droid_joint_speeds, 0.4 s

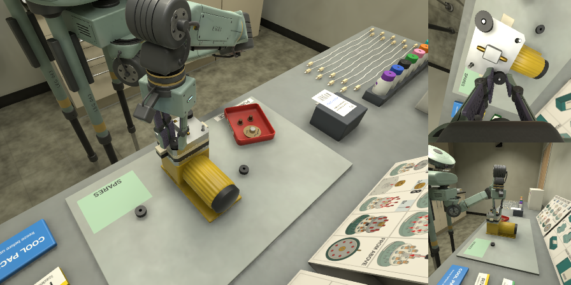R joints -24 112 62 96 62 113 -5, 602 -217 180, 0 -1 -100, 98 18 0, 23. Torso joints 599. Base. Camera 879 -473 574, -38 56 -74, 81 58 2

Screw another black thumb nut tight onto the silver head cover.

[0.00, 0.00, 0.00, 0.00, 0.00, 0.00, 0.01, 0.68, 0.000, 0.000, 0.000, 0.000]
